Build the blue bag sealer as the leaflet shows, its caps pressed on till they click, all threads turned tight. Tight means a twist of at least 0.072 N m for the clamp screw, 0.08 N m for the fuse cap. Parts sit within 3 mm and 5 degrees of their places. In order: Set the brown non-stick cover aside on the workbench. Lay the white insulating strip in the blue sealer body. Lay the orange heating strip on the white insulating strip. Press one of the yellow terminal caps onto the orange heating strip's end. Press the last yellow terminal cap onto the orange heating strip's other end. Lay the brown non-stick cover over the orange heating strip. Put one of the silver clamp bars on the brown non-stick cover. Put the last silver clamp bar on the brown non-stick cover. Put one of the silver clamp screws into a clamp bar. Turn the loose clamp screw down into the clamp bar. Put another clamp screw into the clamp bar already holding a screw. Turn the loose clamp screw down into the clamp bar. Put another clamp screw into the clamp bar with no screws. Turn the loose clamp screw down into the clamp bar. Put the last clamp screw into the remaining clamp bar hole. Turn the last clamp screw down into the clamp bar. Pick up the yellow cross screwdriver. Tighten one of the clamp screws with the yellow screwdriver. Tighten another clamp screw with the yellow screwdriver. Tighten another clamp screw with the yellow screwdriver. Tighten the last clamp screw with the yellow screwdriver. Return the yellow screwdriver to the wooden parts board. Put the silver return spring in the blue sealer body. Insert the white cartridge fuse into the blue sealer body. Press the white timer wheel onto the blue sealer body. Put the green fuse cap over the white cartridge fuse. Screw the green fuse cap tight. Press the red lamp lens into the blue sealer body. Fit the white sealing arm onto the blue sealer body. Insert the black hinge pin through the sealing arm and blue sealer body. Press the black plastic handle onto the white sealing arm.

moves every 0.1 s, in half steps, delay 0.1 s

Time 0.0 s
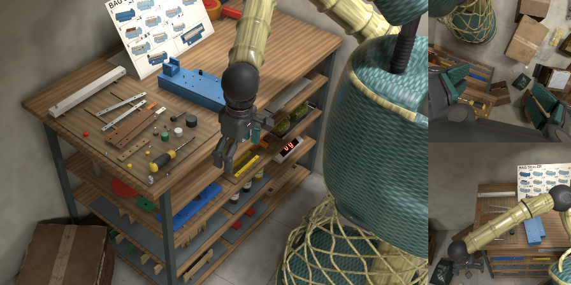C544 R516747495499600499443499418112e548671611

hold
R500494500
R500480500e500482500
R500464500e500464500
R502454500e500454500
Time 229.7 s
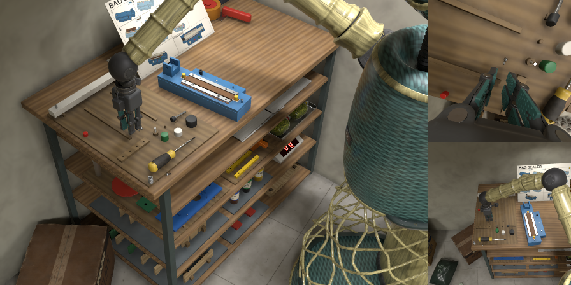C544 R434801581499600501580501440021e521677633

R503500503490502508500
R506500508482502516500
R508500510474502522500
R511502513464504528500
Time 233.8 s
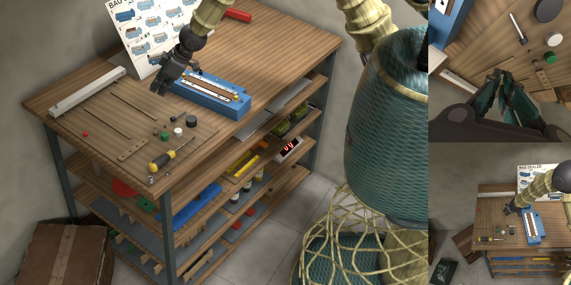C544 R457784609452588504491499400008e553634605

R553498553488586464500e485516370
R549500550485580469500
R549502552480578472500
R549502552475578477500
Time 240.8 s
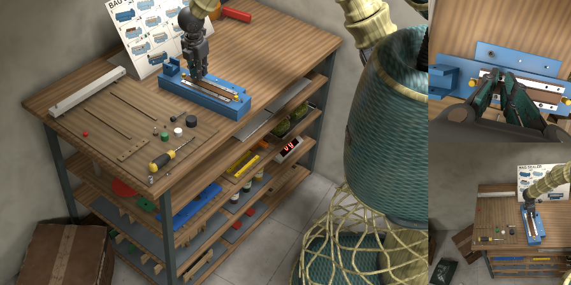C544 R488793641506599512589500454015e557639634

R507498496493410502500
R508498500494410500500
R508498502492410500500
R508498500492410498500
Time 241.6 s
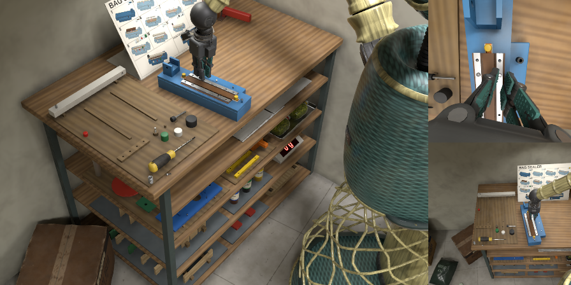C544 R490792641497600503570500571015e573649669

R503498505495410495500
R501498504498410493500
R501500504500416494500
R499500504501426494500
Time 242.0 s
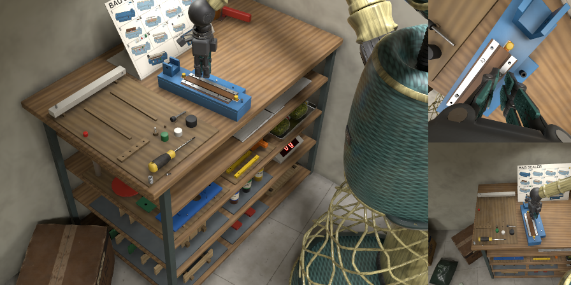C544 R491792643502600501504499600015e578664686

R500502502501442496500
R498506500501460496500
R500506500500478498500
R500504500
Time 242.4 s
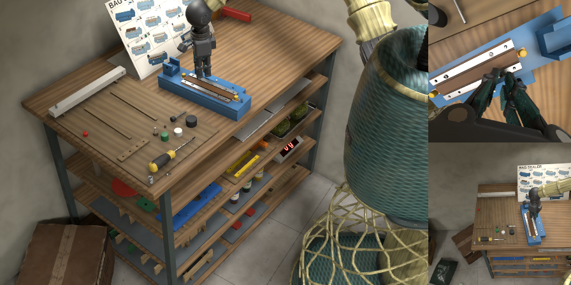C544 R490793644504600503472499596015e577668689

hold
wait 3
R500498498
hold
hold
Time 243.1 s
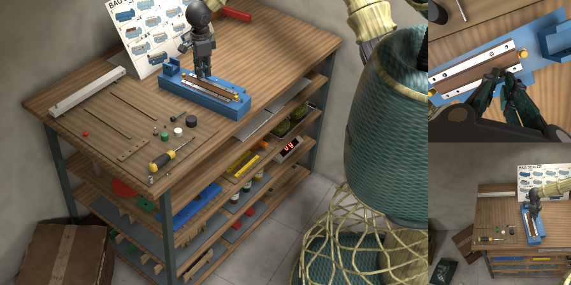C544 R490793644504600503472499596015e577668689

hold
R500502498
R499506498
R499508498
R499506498500500500485
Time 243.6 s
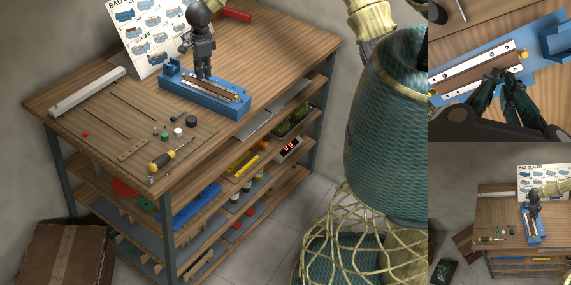C544 R490793643504600503472499596015e576668688

hold
hold
hold
hold
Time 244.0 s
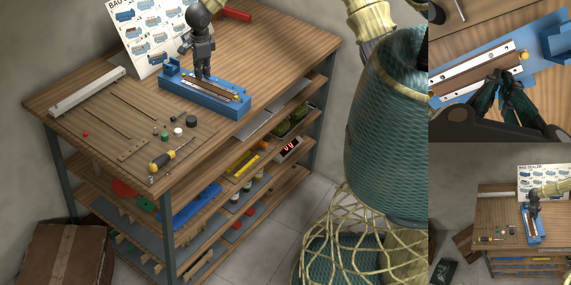C544 R490794643504600503472499596007e576668688

R503500497500512500500e500502502
R501500496500528500500
R501502494498552500500
R502502492498576500500
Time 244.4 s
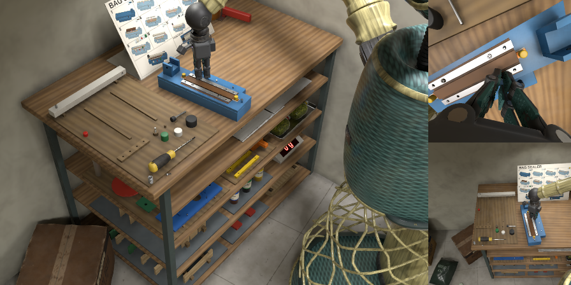C544 R490794643504600502482499598007e576668688

R501504490500598498500
R499504489500612498500e480456449
R497504489500616498500e479456443
R496504491500618500500e477452436
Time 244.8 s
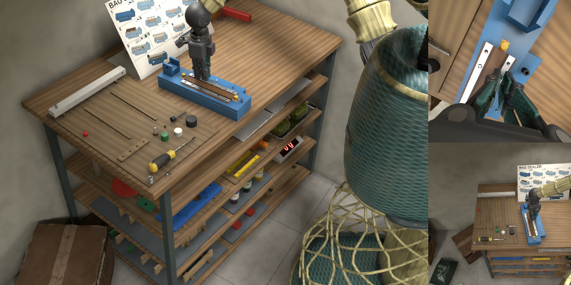C544 R490795642504600499547499588007e573660680

R494504492500618500500e473450427
R493504494500618498500
R493504496500618498500
R493504496500618500500
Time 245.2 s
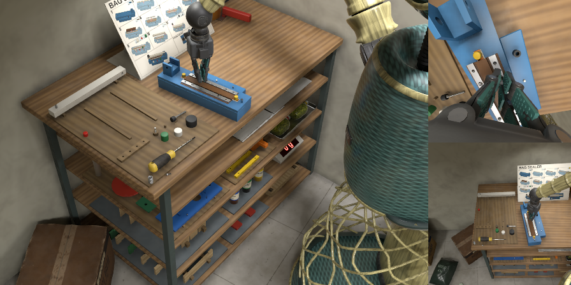C544 R489795641501600496598500521007e568649665

R492504498500618500500
R492504500500618498500
R493504502500618498500
R495504503500618500500
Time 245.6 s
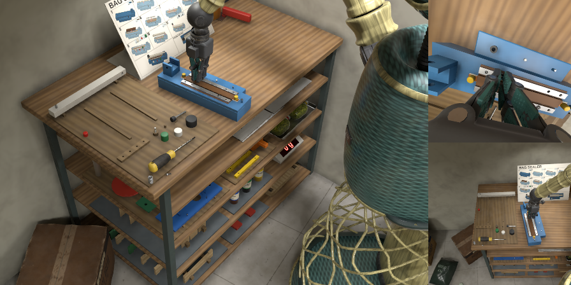C544 R487795641497600496579500439007e562641646

R497504505500618500500
R499504506500618498500
R499504506500618498500
R501504504500618498500
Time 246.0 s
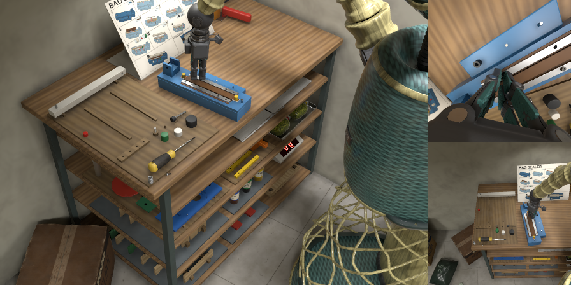C544 R487795642495600500505500400007e555637626

R503504505502618499500
R505504503502618499500
R505504503500618498500
R508504502500618500500
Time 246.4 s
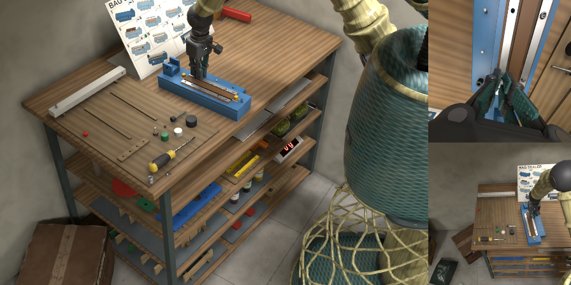C544 R487795643497600504427500432007e547639604

R508504500502618499500
R509504498502618499500
R507502496500618498500
R507500496500616498500
